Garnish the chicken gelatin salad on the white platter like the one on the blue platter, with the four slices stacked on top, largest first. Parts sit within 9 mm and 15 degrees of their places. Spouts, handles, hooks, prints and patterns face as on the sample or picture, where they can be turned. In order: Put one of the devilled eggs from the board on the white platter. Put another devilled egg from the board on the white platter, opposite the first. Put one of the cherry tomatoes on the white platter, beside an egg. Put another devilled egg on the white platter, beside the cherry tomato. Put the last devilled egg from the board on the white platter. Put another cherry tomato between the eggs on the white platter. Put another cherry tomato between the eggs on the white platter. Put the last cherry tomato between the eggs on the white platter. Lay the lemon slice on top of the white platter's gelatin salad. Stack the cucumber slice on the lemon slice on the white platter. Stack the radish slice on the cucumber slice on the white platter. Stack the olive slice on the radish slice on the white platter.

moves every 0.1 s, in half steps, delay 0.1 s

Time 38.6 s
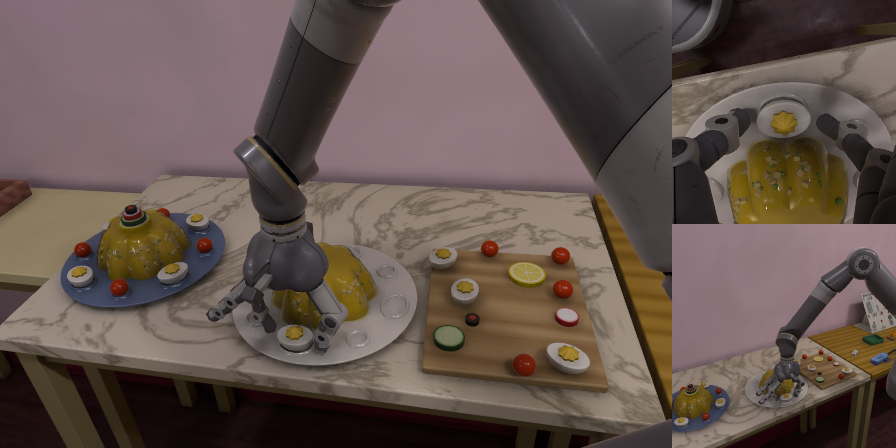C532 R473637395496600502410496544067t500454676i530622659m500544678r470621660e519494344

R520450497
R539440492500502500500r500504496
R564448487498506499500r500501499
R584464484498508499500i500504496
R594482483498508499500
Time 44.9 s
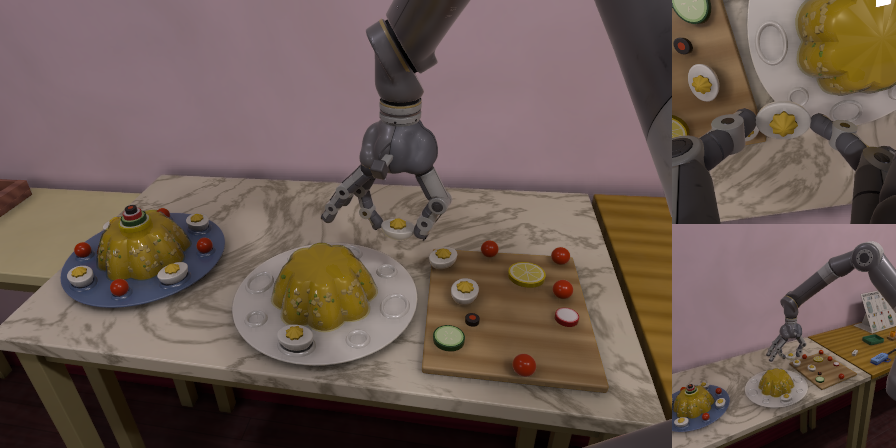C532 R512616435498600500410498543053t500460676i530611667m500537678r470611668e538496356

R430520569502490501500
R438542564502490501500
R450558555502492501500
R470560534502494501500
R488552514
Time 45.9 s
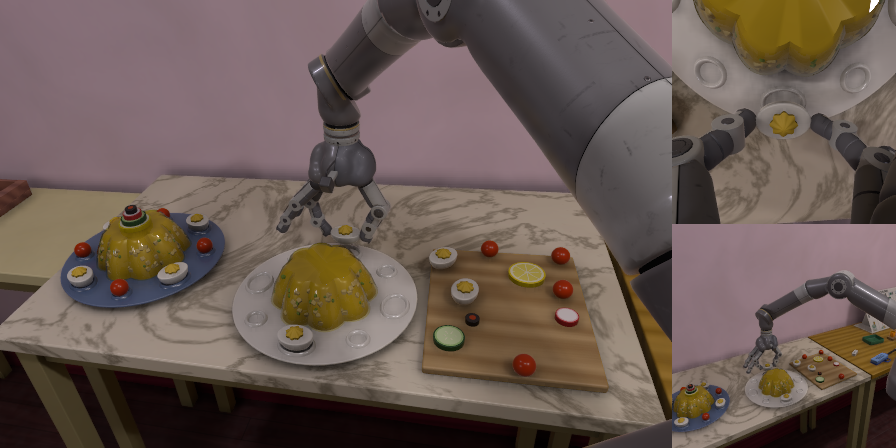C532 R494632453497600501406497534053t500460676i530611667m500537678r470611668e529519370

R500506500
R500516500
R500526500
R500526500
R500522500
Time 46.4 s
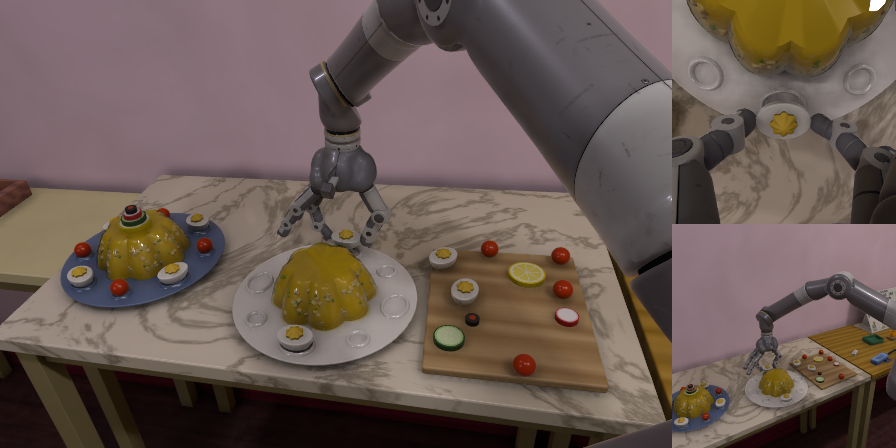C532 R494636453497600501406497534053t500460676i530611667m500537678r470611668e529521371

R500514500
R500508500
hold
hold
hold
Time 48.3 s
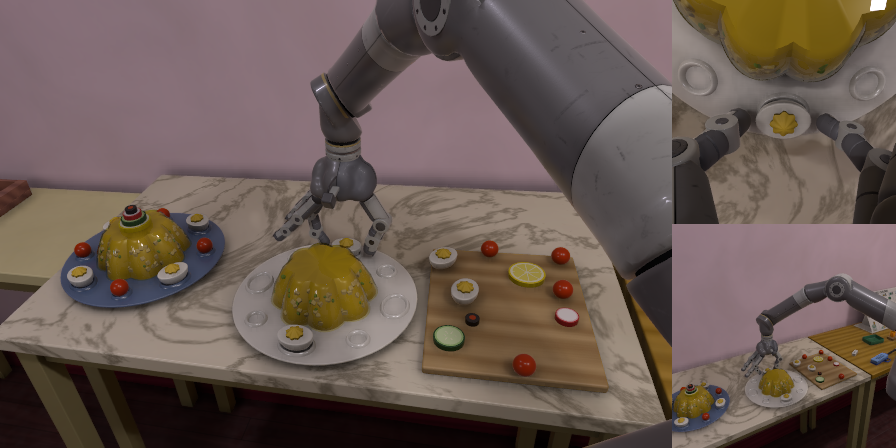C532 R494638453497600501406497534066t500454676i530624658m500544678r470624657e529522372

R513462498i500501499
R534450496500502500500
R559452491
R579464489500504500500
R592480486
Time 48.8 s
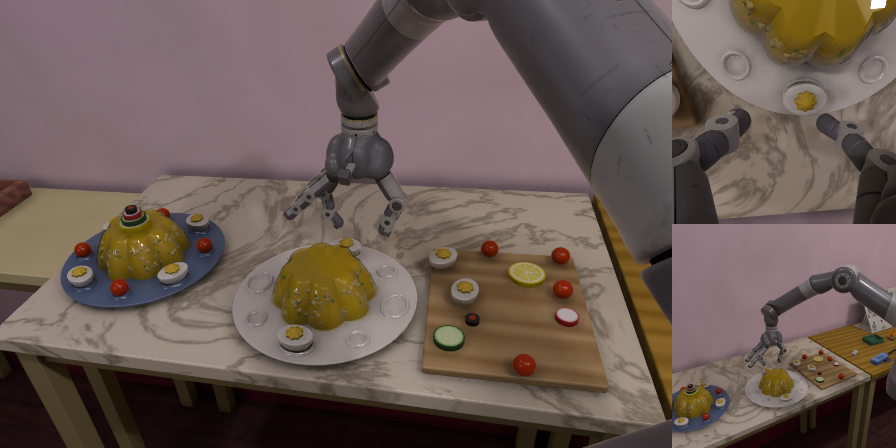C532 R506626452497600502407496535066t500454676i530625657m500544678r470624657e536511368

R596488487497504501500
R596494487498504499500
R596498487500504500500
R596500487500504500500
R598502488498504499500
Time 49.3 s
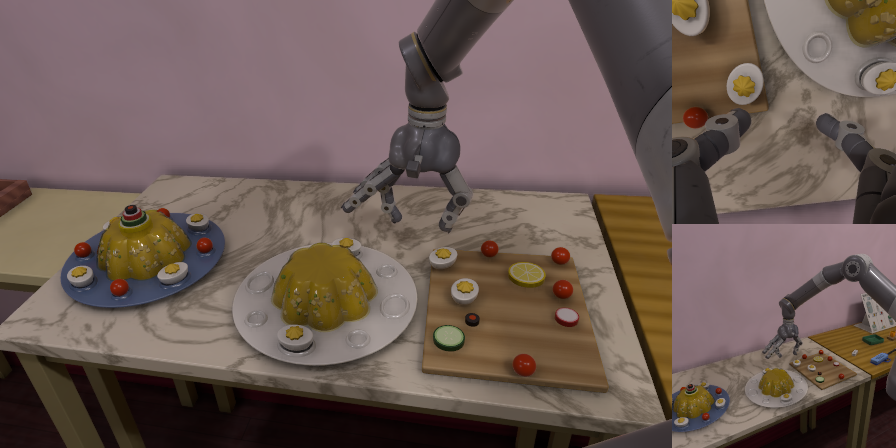C532 R533625448496600502408496539066t500454676i530625657m500544678r470624657e550503364

R596504487498504499500
R594508487500504500500
R582514488500504500500
R562520491e519504503
R536518497e506506506
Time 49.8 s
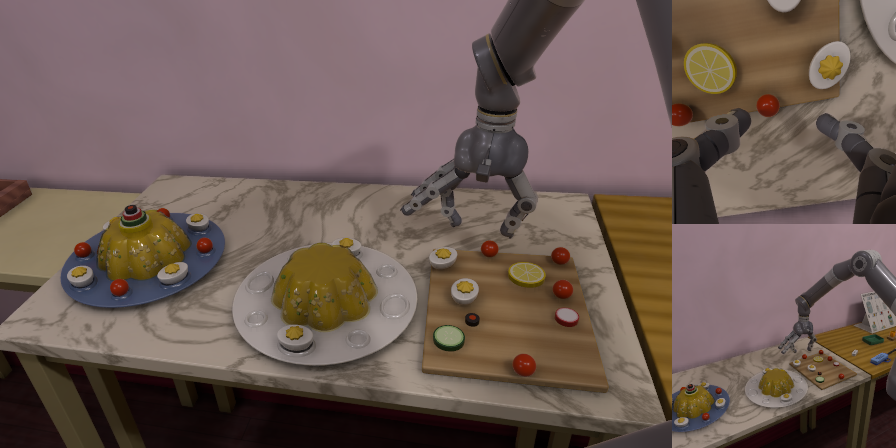C532 R555627445496600502409496542066t500454676i530625657m500544678r470624657e559501363

R513510498e503504504
Re499500502
hold
hold
R500516500500502500500t500508500m500491500
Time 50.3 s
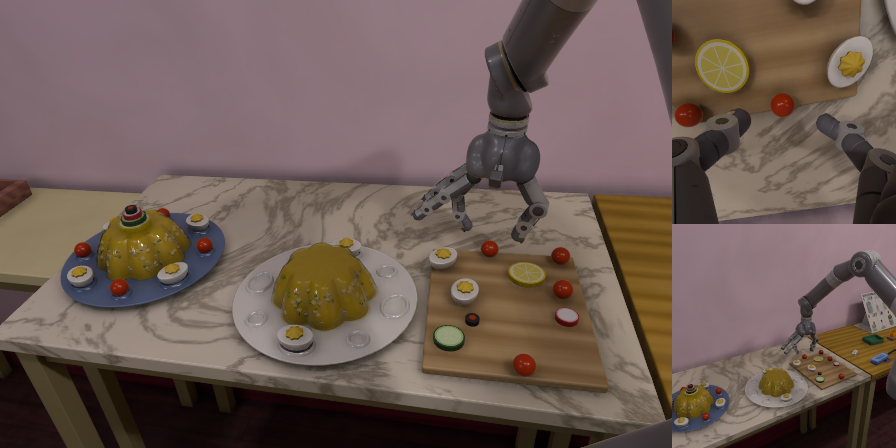C532 R558629445496600502409496542066t500454676i530625657m500544678r470624657e560502364

R500532500t500501500m500498500
R500540500t500504500i500496503m500495499r500496503
R500534500t500505500i500499500m500495500r500501500
R500524500i500501499
R500514500t500505500m500495500
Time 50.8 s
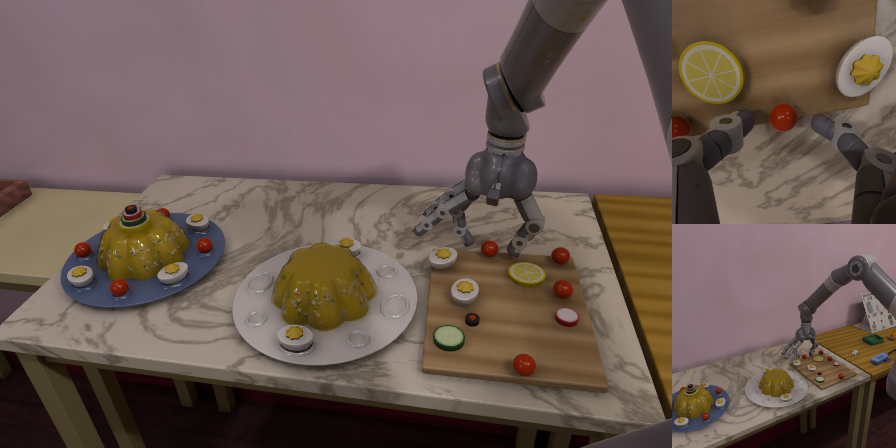C532 R558638445496600501410496542053t500460676i530623658m500536678r470623658e560506368

R500508500t500505500m500495500
Rt500501500m500498500
Rt500503499i500495504m500495499r500496504
Rt500502500i500499501m500498500r500501500
Rt500503499i500496503m500495499r500496503
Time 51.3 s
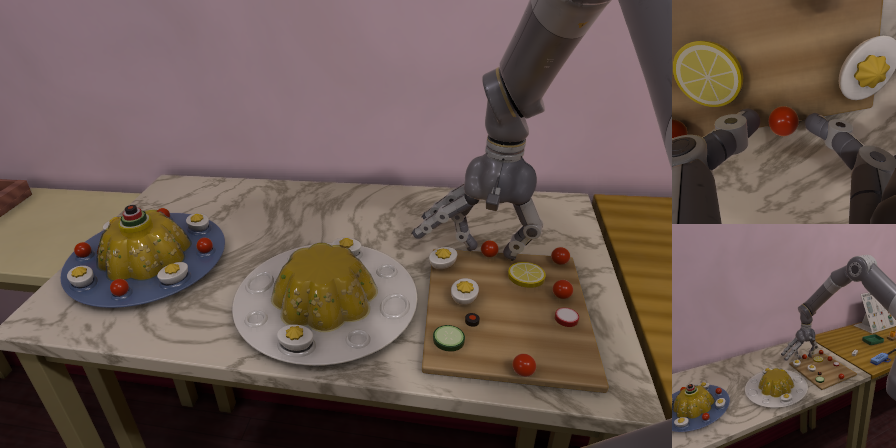C532 R558639445496600502410496542043t500464676i530622659m500531678r470623658e560506368

Rt500504500i500502498m500496500r500501498
Rt500504500m500496500
Rt500504501m500496501
Rt500504500m500496500
Rt500504500m500496500
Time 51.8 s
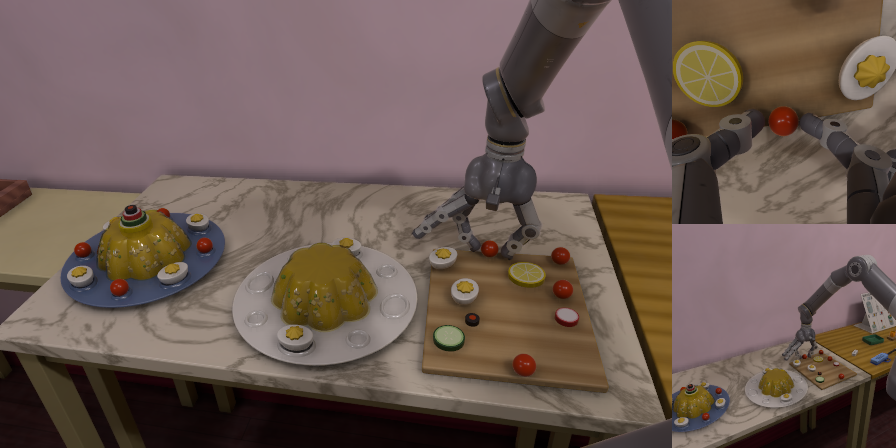C532 R558639445496600502410496542033t500469676i530624657m500525678r470619662e560506368

Rt500505500m500495500
Rt500505500m500495500
Rt500501500m500499500
Rt500502499i500497503m500496498r500504497
R500496500i500496504r500501499
R498482499t500504499i500494505m500494498r500499500
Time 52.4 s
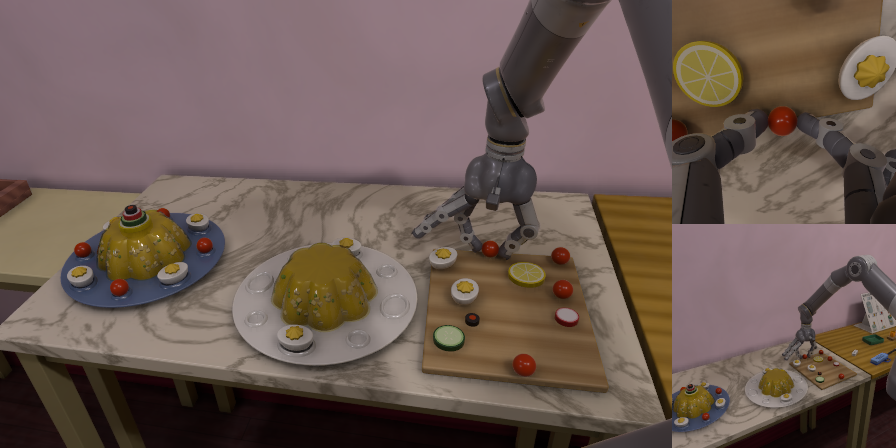C532 R558639445496600502410496542027t500472676i530623658m500523678r470620661e560506368

R493466501501498498500i500492506r500497502
R469454503501492498500i500492506m500495499r500494504
R441450504498488499500i500494505r500493505
R419458506498484499500i500495504
R408468509500482500500
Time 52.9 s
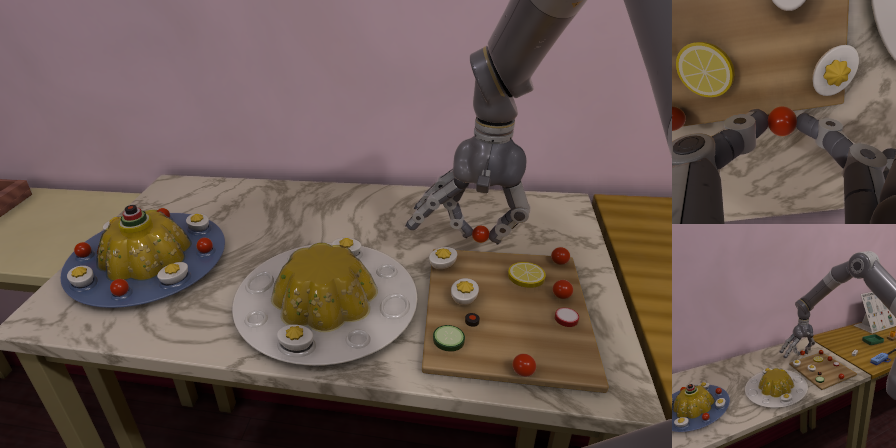C532 R549628445497600501407497536027t500472676i530613666m500522678r470613666e555502364

R404478509500480500500
R404484509500480500500
R401490510500480500500
R401492510500480500500
R400496507499480502500
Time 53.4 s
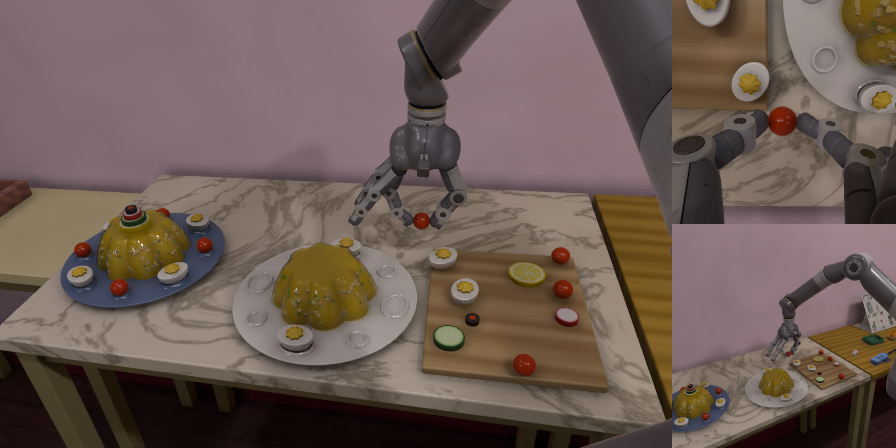C532 R522623448497600501402497517026t500472676i530611668m500522678r470612667e544505365

R400502507499480502500
R401504510502480501500
R401506510502480501500
R402508508500480500500
R404514509500480500500
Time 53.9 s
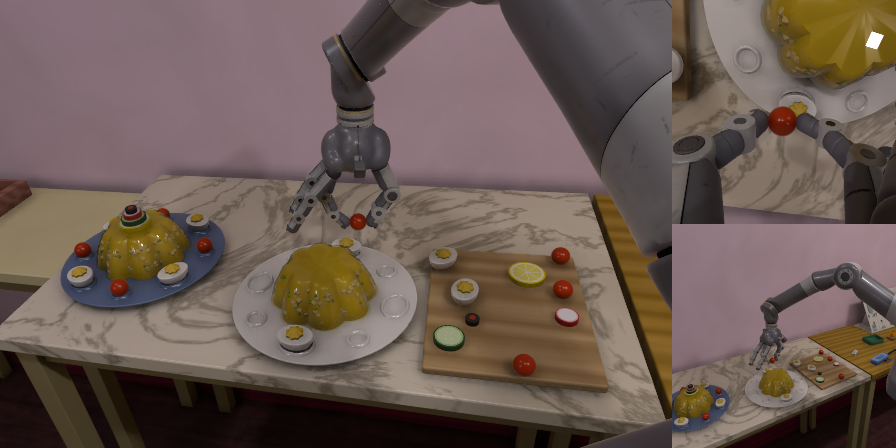C532 R497624450497600500400497500026t500472676i530611668m500522678r470612667e534512368

R406520510502480501500
R414524508502482501500
R436530504502486501500
R461534504502492501500
R483522502
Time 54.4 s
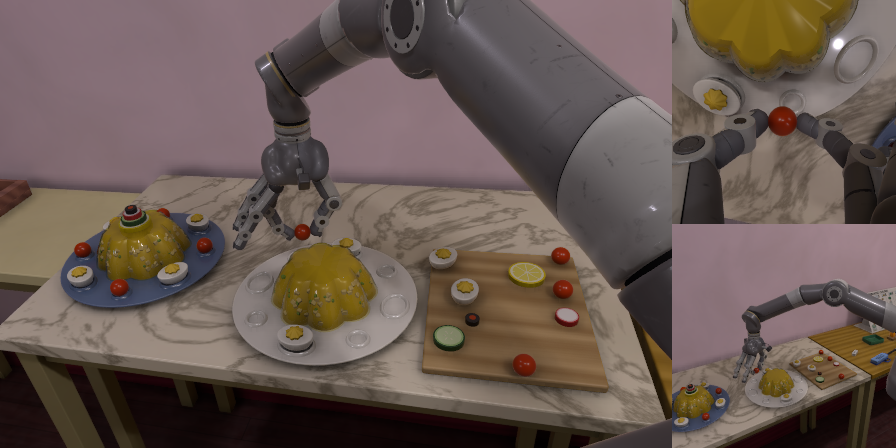C532 R472631452497600500402497482026t500472676i530611668m500522678r470612667e520529372

hold
hold
hold
R500512500
R499524502
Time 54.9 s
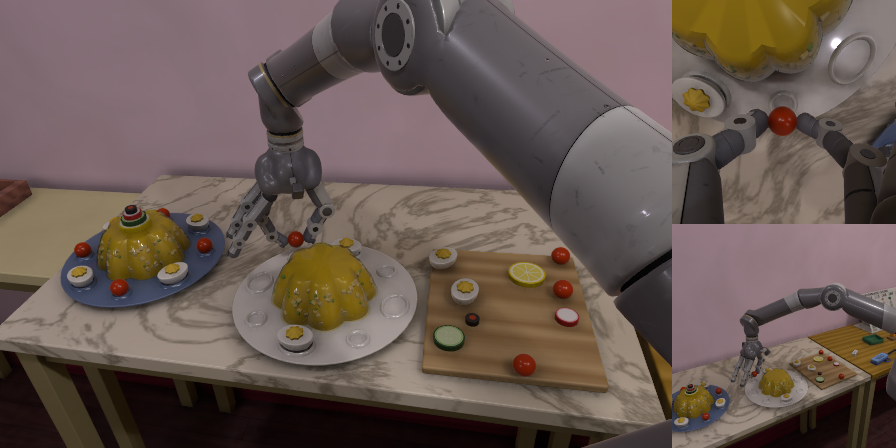C532 R470633452497600500402497481026t500472676i530611668m500522678r470612667e520530372

R499526502
R500524500
R498516499
R500512500
hold
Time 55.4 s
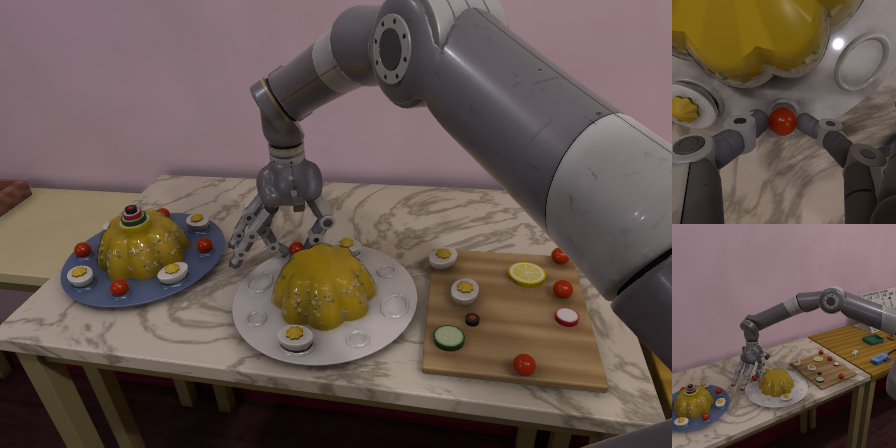C532 R470639452497600500402497481026t500472676i530611668m500522678r470612667e519534373

hold
hold
hold
Rt500502499m500496499r500499501
Rt500501500m500499500r500499500
Rt500499500m500501500r500501500
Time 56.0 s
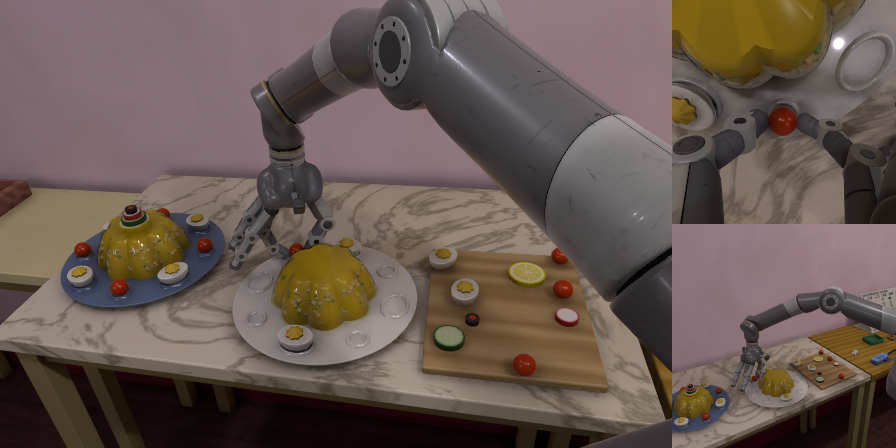C532 R470640452497600500402497481027t500472676i530611668m500522678r470611667e519534373

Rt500498500m500502500r500501499
Rt500496500m500503500
Rt500495500m500504500r500499500
Rt500488500i500507495m500513500r500506496
Rt500484500i500510492m500519500r500510493
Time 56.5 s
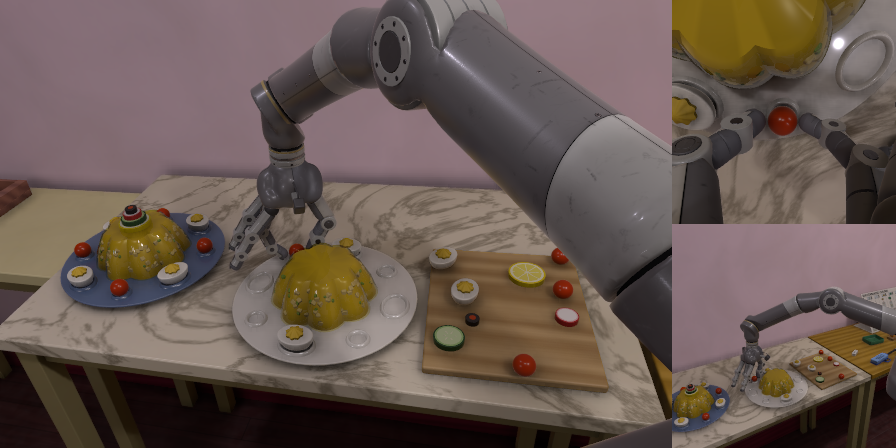C532 R470640452497600500402497481038t500467676i530612667m500528678r470612666e519534373

Rt500487500i500511492r500510493
Ri500508494r500507494
Ri500505496r500504496
Ri500502498m500501500
Rr500503497
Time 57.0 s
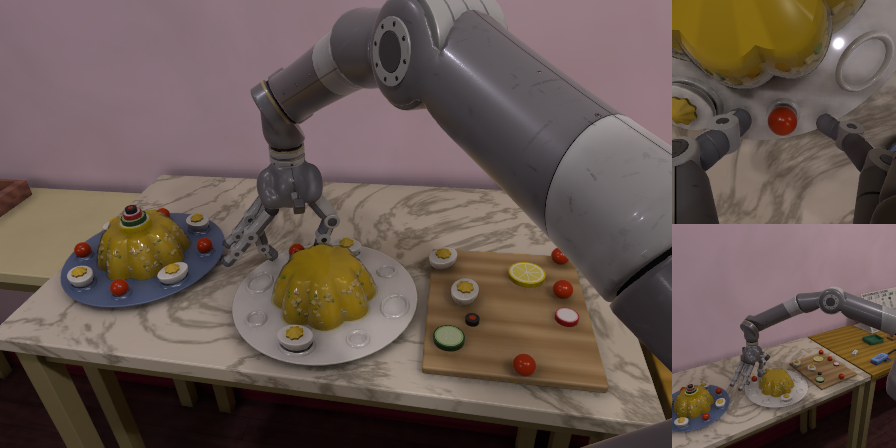C532 R470640452497600500402497481066t500454676i530624658m500544678r470620661e519534373

R500498500498498499500r500503497
R500496500i500503497r500503497
R500484500
R501466498r500503497
R508444498500498500500r500503497
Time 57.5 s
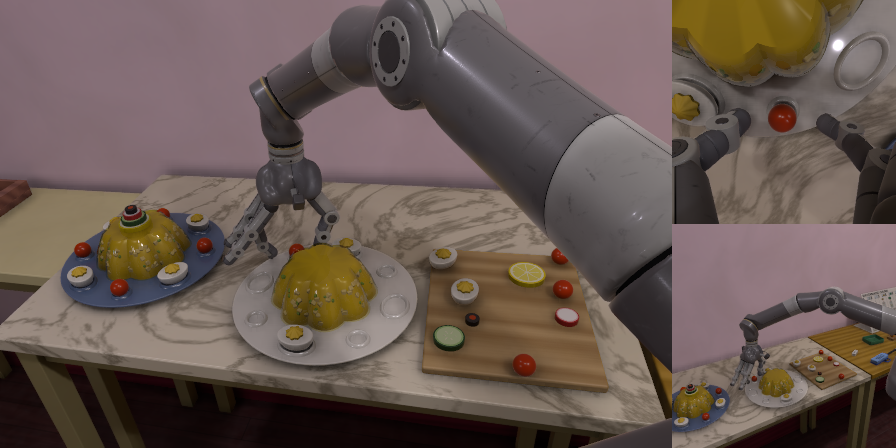C532 R470637452497600499402497480067t500454676i530621660m500544678r470617663e519534373

R523430496500494500500
R548430492500488500500r500505496
R571444487500482500500r500506495
R584466484499478502500i500504496
R589486483497476501500r500505496
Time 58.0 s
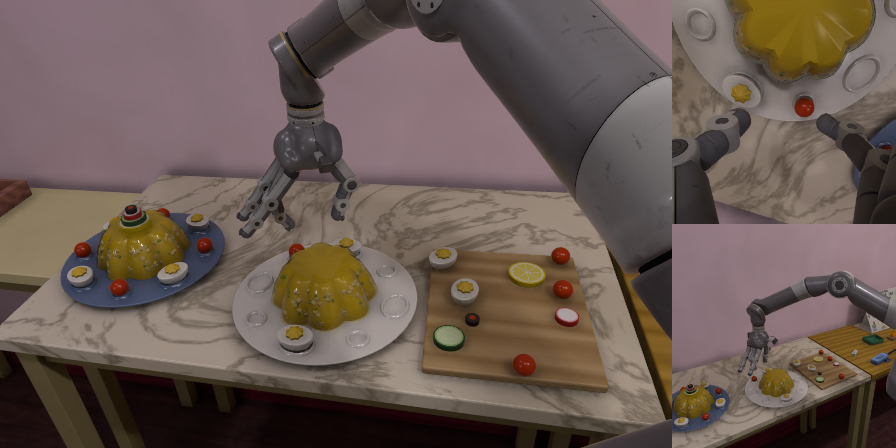C532 R482621450497600500405497469067t500454676i530622660m500544678r470619662e527518369

R595496481498474499500r500505496
R595500481498474499500i500505496r500505496
R595500481498476499500r500503497
R594502483498476499500i500503497
R594506483500474500500
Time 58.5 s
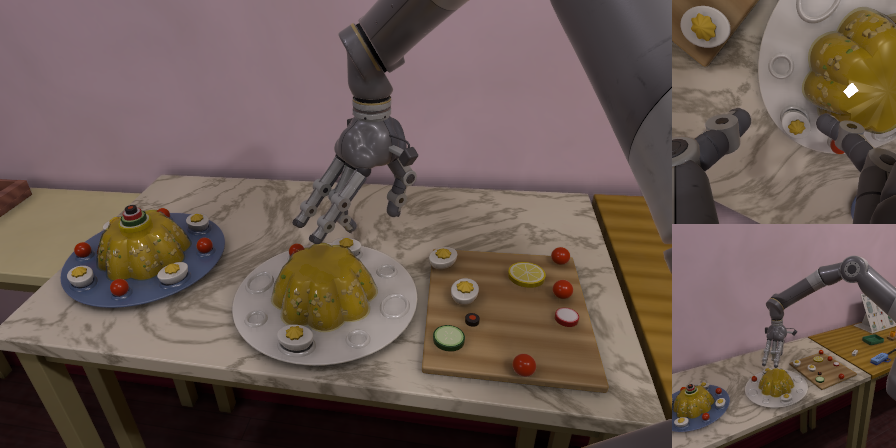C532 R511620444497600498417496445067t500454676i530625656m500544678r470624658e547504365

R594510483500476500500
R592518482498476499500
R584526484498478499500
R561534488500484500500
R539538492500490500500
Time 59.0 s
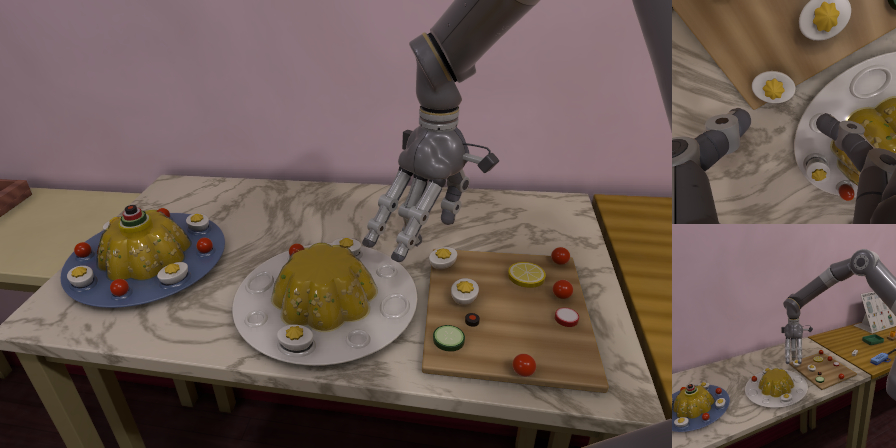C532 R534626440497600498430496428067t500454676i530625656m500544678r470624657e560501364

R516526495
hold
R500498500501500498500
R500498500
R499502502
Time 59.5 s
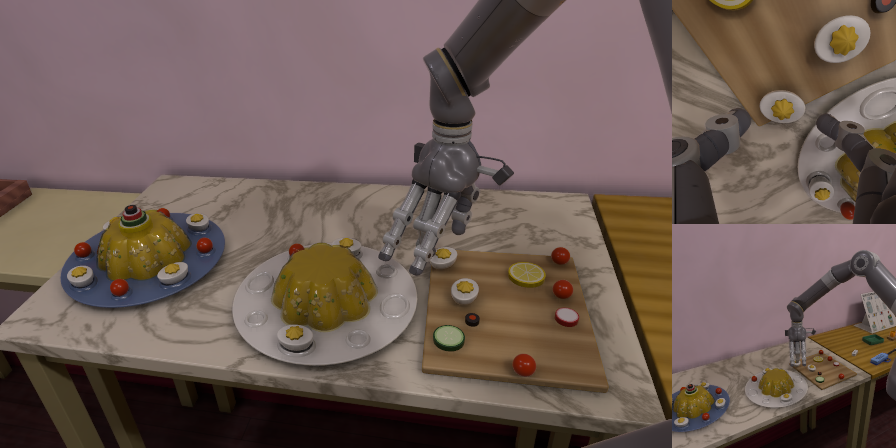C532 R536629439498600498432497427067t500454676i530625656m500544678r470624657e561502364

R500514500
R500528500
R500534500
R502530501
R503522499
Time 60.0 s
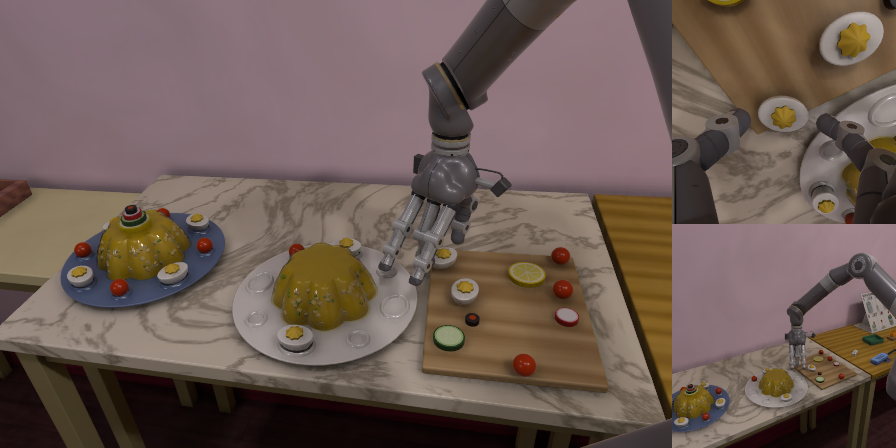C532 R537636440498600497432497427067t500454676i530625656m500544678r470624657e561506367

R501514498
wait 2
R500500500
hold
Rt500504500m500496500
Rt500505500m500495500
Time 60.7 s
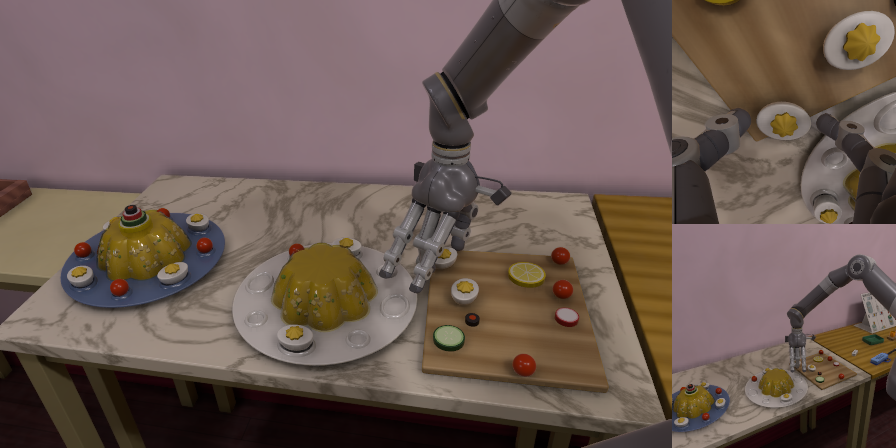C532 R537638439498600498432497427067t500454676i530625656m500544678r470624657e561506368

Rt500505500m500495500
Rt500505500m500495500
Rt500505500m500495500
Rt500505500m500494500
Rt500501500m500499500
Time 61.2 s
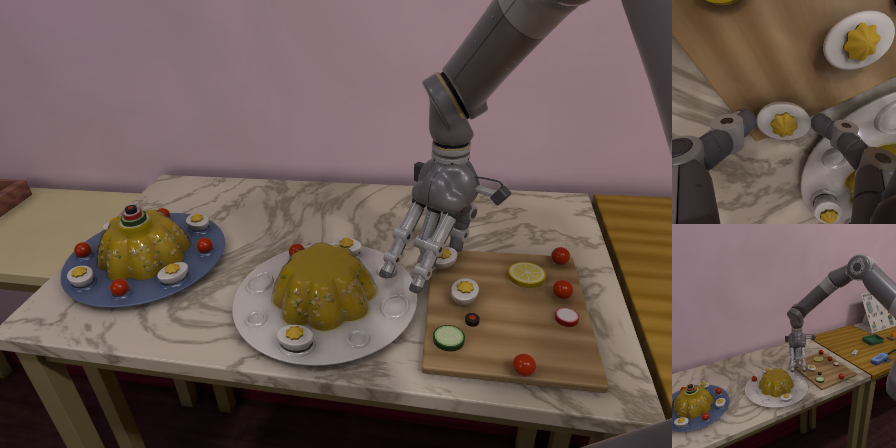C532 R537638439498600498432497427053t500461676i530625656m500537679r470624657e561506368

Rt500503499i500497502m500495499r500498502
R500496500i500493506r500493506
R500482500t500504499i500493506m500494498
R497464501i500494505m500494499r500493506
R488442500500498500500i500493505r500494504
R476424498500494500500i500493505
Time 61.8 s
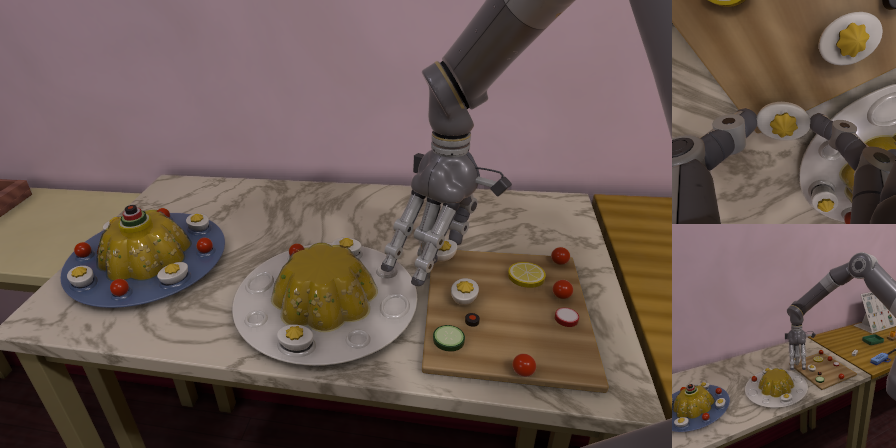C532 R536630440498600498432497427052t500461676i530616664m500536678r470616664e560503365

R452426496500490500500
R429436496498488499500r500497502
R413452496498484499500
R409464496500482500500
R405476494500482500500e453506499
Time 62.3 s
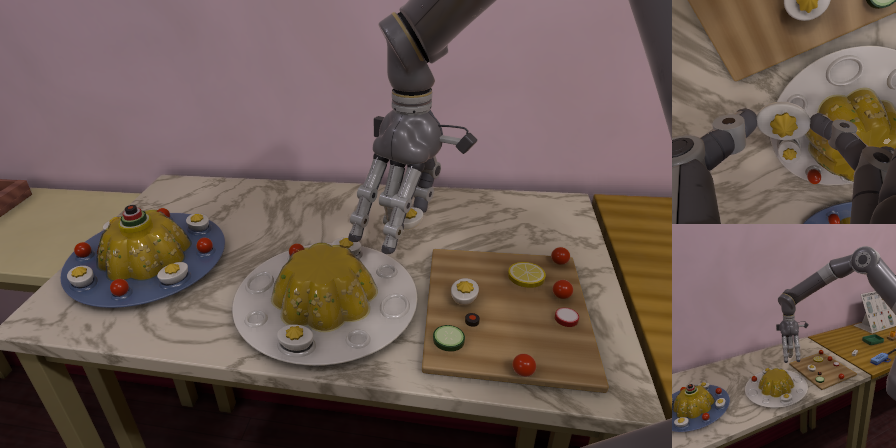C532 R519615438498600497441497419052t500461676i530611667m500536678r470611667e555498361

R403484495500482500500
R400492495500482500500
R401498494500482500500
R403500495500482500500
R401500494499480502500
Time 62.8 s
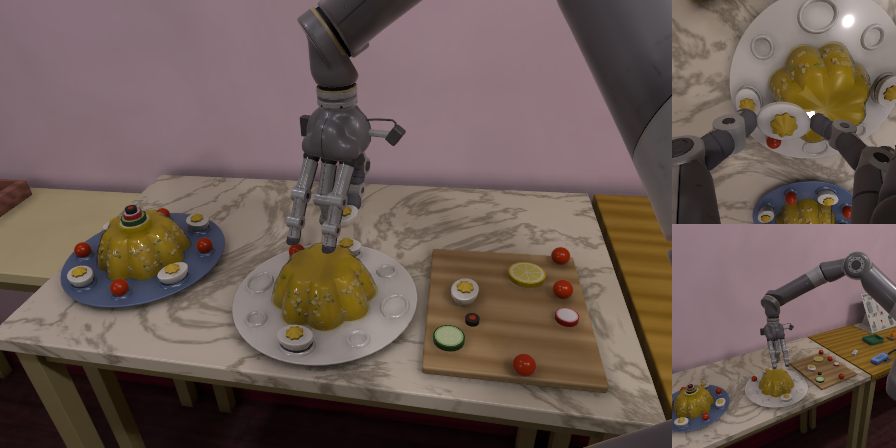C532 R491612437499600497456497410052t500461676i530611667m500536678r470611667e542502362

R400500495499480502500
R403504495500482500500
R407518495502482501500
R413536496502484501500
R431558497502488501500
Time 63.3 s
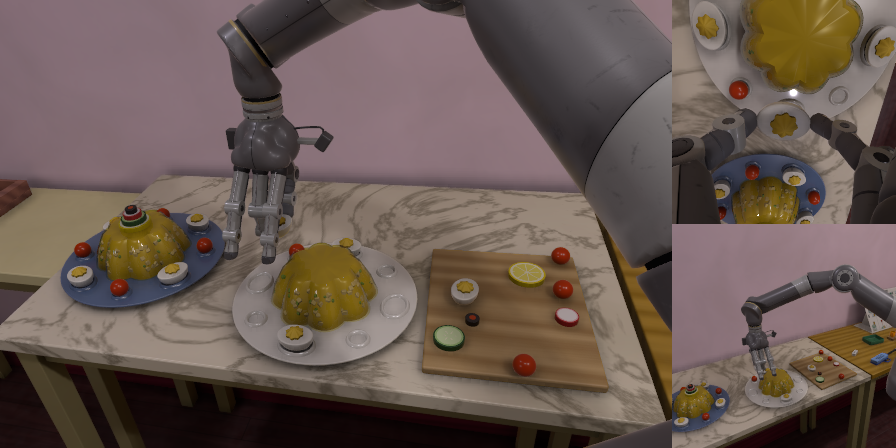C532 R462616435500600496475496403052t500461676i530611667m500536678r470611667e524516366

R451572498502492501500
R473568499502494501500
R491552500
R500528500
hold
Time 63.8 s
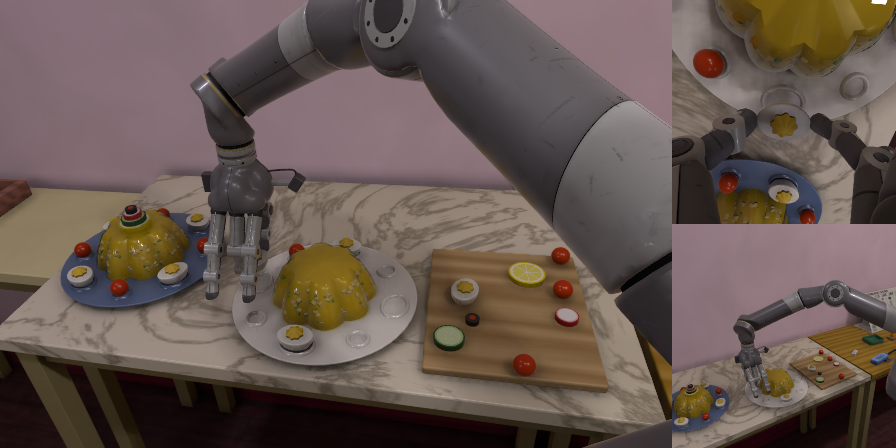C532 R455631434500600497479497402052t500461676i530611667m500536678r470611668e518527369

hold
hold
R500512500
R500524500
R501528498
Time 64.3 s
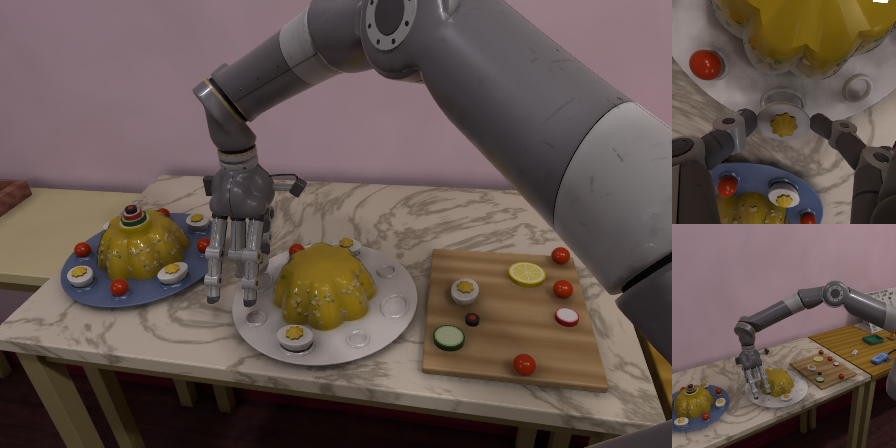C532 R455634434500600497479497402052t500461676i530611667m500536678r470611668e517528370

R503524499
R502516501
R500510500
hold
hold
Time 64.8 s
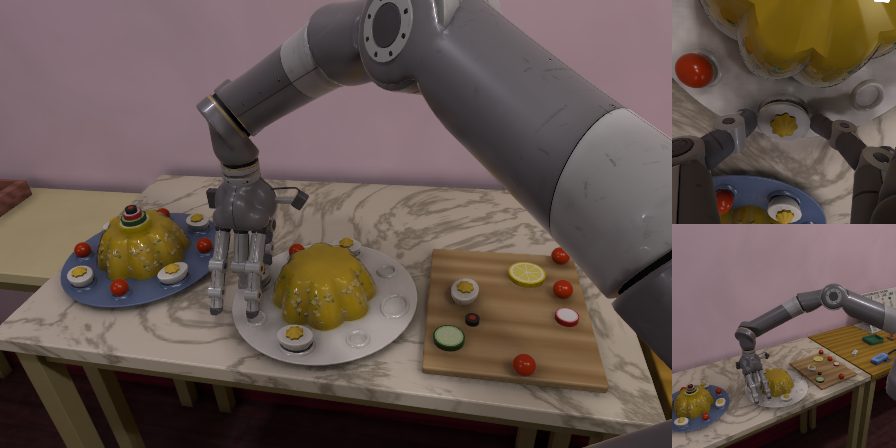C532 R455638434500600497479497402052t500461676i530611667m500536678r470611668e517530370

hold
Rt500502500m500497500
Rt500501500m500499500
Rt500498500m500501500
Rt500497500m500503500
Rt500495500m500504500
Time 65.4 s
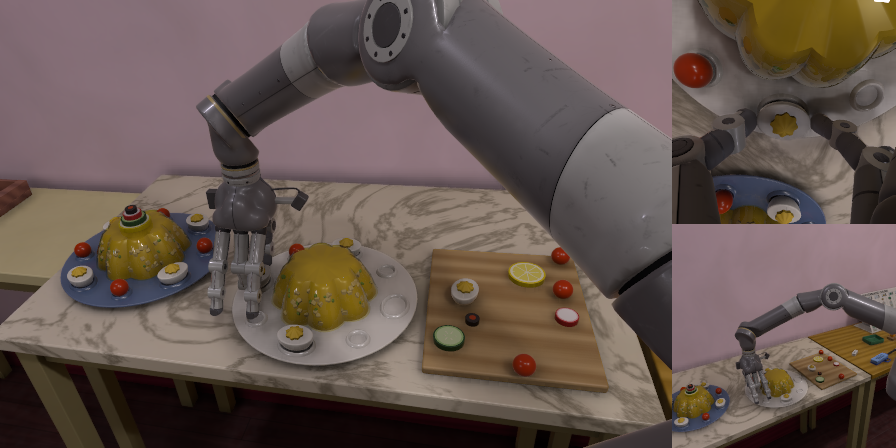C532 R455638434500600497479497402054t500460676i530611667m500538679r470611668e517530370

Rt500494500i500504497m500506500r500504497
Ri500508494r500509494
Ri500510492r500511492
Ri500509493r500509493
Ri500506495
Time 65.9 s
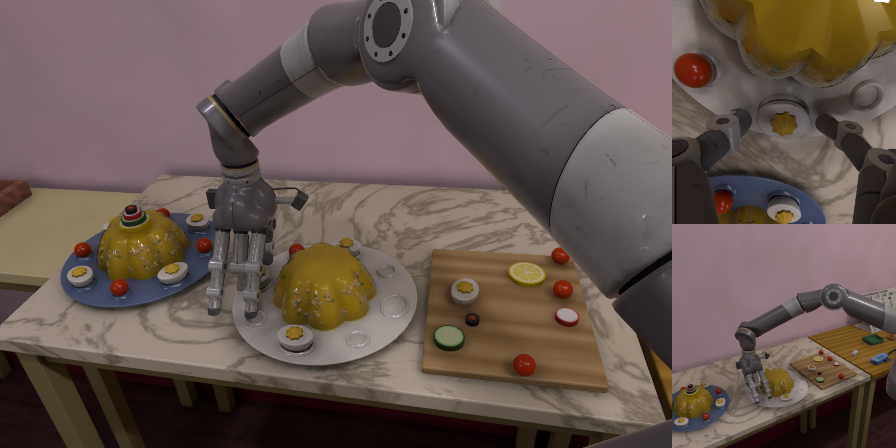C532 R455638434499600497479497402066t500454676i530619661m500543679r470621661e517530370

Ri500504497r500504496
hold
R500488500
R500472500r500505496
R510448499
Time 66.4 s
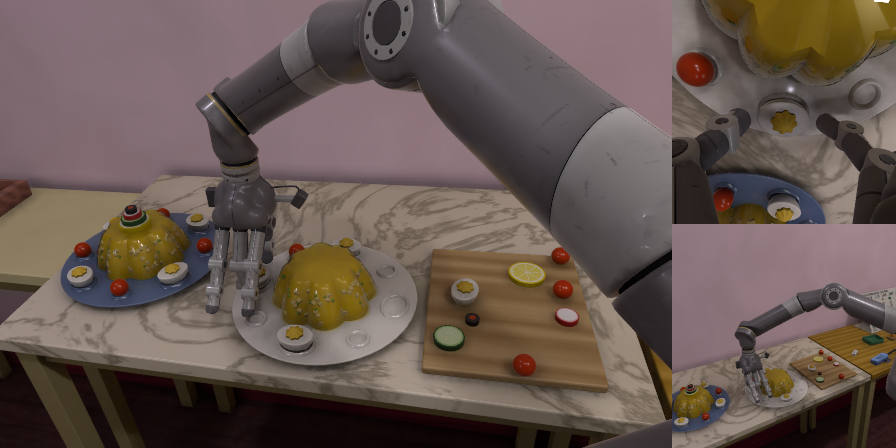C532 R455635434499600497479497402066t500454676i530625657m500544679r470622660e518528370

R523428495500504500500r500504497
R547424489498508499500r500501499
R572436485498510499500
R590458481500512500500r500499501
R598478479500514500500r500501499
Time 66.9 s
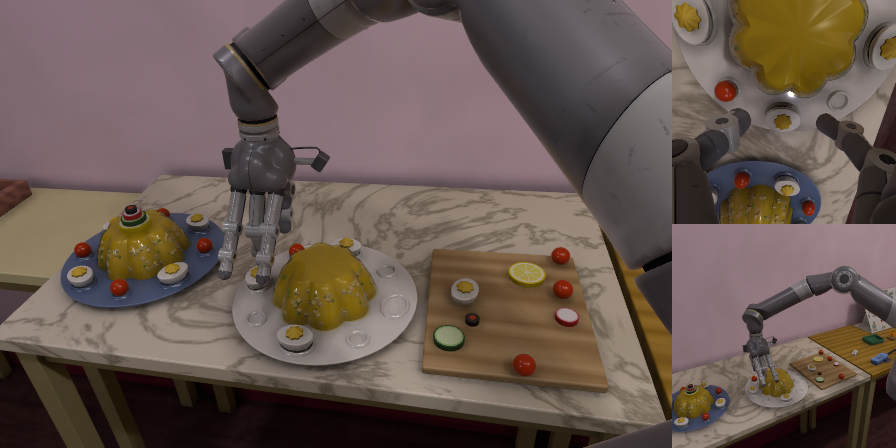C532 R470618431499600498472497404066t500454676i530625657m500544679r470624658e530509364

R601490478497516501500
R604496477497516501500r500501499
R604500477498514499500
R604500477498514499500
R603500479498514499500r500502498
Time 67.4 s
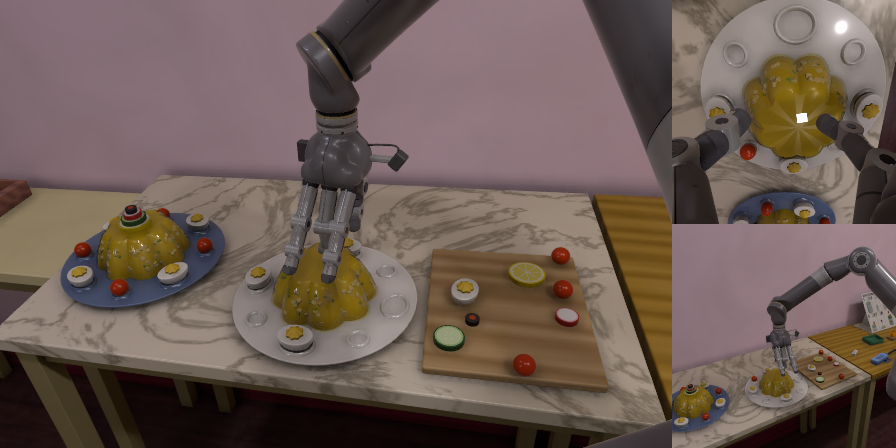C532 R499617425498600497458497409066t500454676i530625657m500544679r470623658e546495357

R603504479498516499500
R602508476498516499500
R602512476498514499500
R601518478498514499500
R599528481501514498500
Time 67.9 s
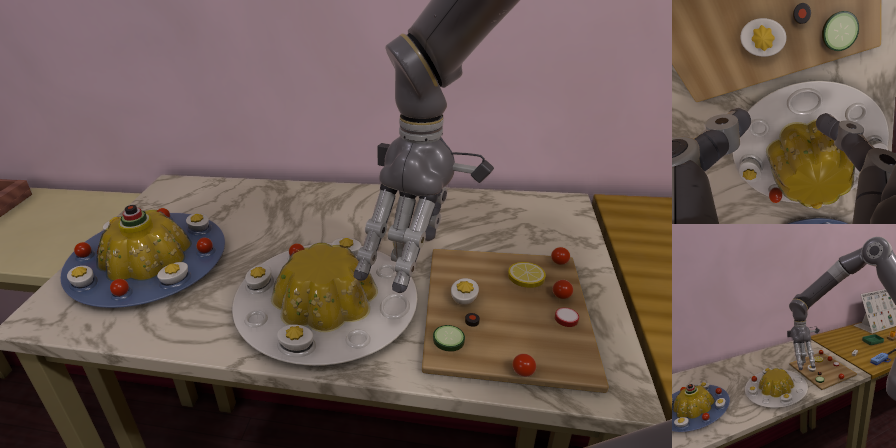C532 R525619419498600497447496415066t500454676i530625657m500544679r470623659e557489351

R582538483501512498500
R555544487498508499500
R529536493498504499500
R510518499
hold
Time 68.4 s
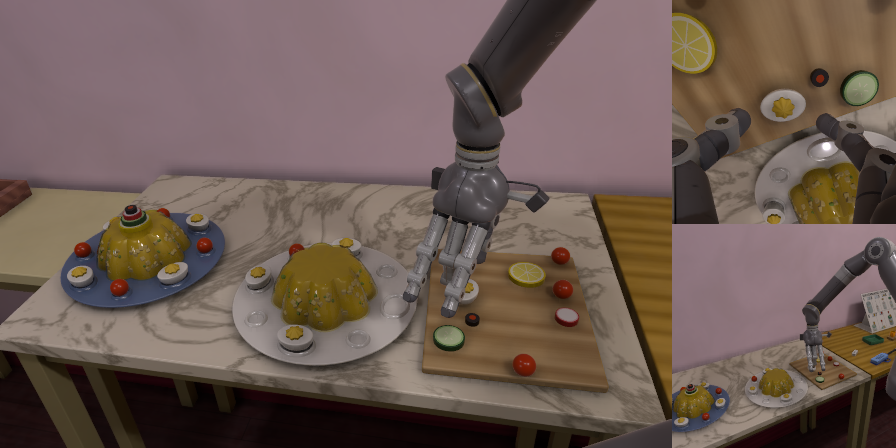C532 R541629416498600497440496420066t500454676i530624657m500544679r470623659e564490352

hold
R500500500
R500508500
R500522500
R500532500
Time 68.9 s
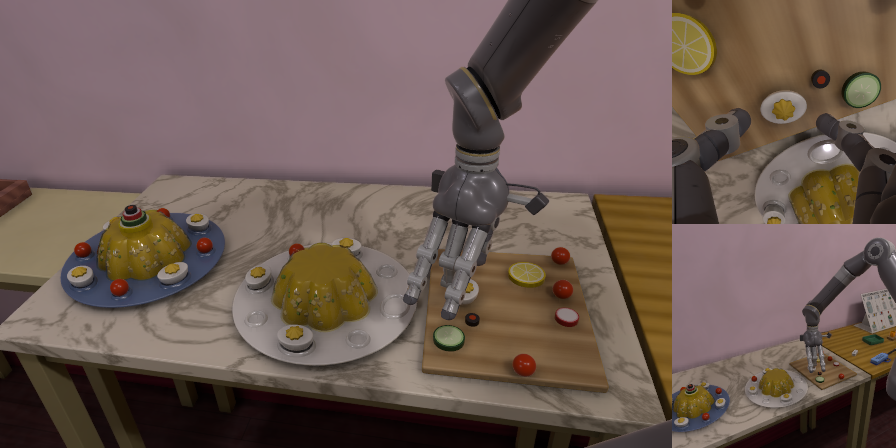C532 R541631416498600497440496420066t500454676i530624657m500544679r470623659e564491353

R501534498
R501528498
R499518497
R500510500
hold
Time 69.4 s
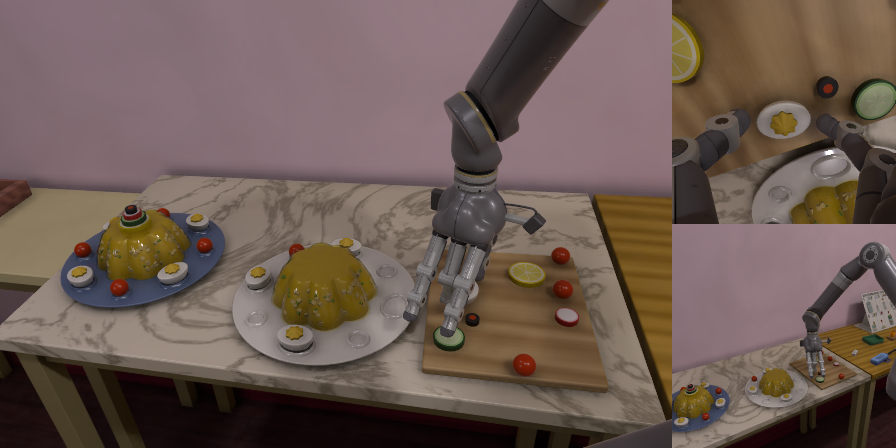C532 R541638416498600497440496420066t500454676i530624657m500544679r470623659e564494357

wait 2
Rt500505500m500495500r500502498
hold
Rt500505500m500495500
Rt500505500m500494500
Rt500505500m500494500
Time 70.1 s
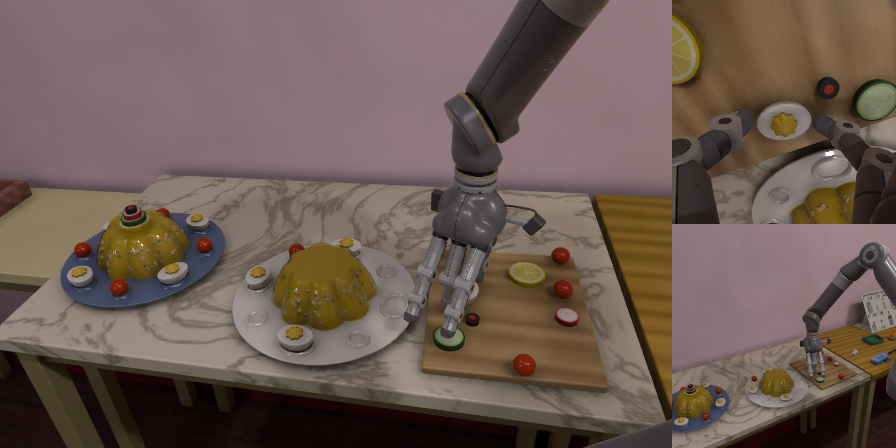C532 R541638416498600497440496420058t500458676i530624657m500539679r470622659e564494357

Rt500505500m500494500
Rt500501500m500498499
Rt500503499i500496503m500494498r500500499
R500492500i500494505r500498502
R500478500t500504499i500493506m500494499r500497502
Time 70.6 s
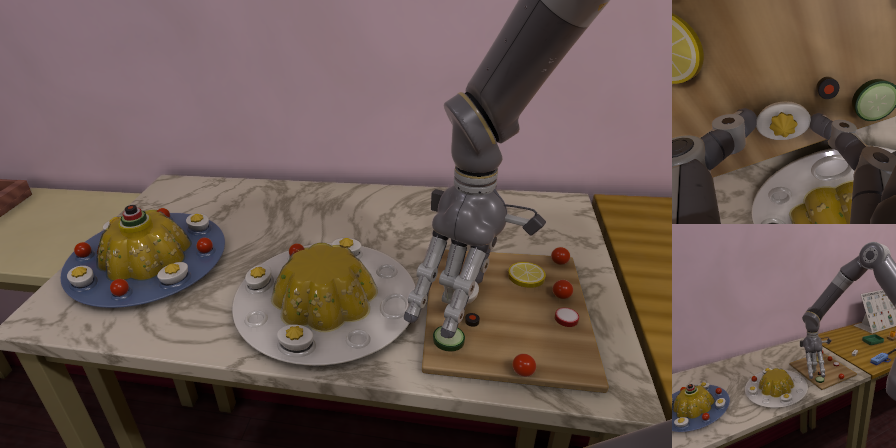C532 R541637416498600497440496420052t500460676i530621660m500536678r470619662e564494356

R487466500i500493506r500499501
R465458497500496500500i500493505r500499501
R440462497500494500500
R422474496500492500500
R416492495500490500500i500498501e457502504
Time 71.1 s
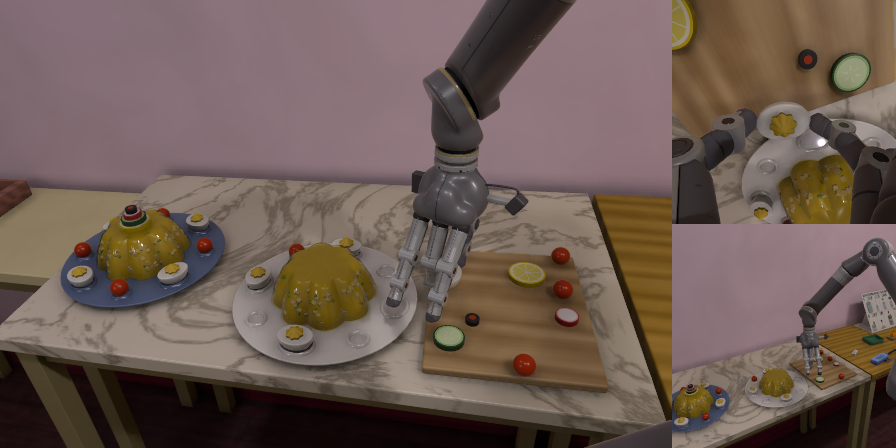C532 R529628415498600497444497417052t500460676i530612666m500536678r470617664e559490352

R416504495500490500500
R429512496500492500500
R452518496
R475516500500498500500
R491508500
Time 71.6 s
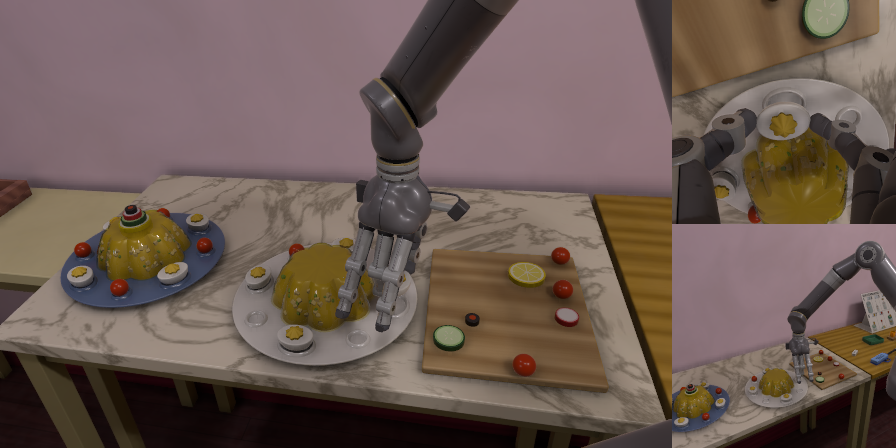C532 R513631414499600497449497414052t500461676i530611667m500536678r470617664e550493356

R498502499
hold
hold
R500512500
R500524500
